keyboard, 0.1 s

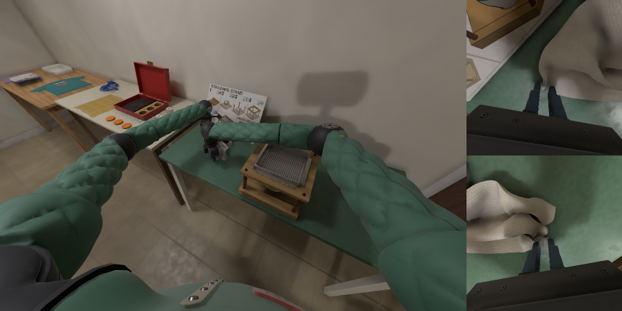R -117 669 630, -1 100 3, 40 3 -92, 16. L -167 669 849, 0 100 -2, 9 -2 -100, 17. Base. Camera 682, 0 71 70, 100 0 0

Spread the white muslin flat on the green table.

R> a1 w3 x6 L> s2 x7
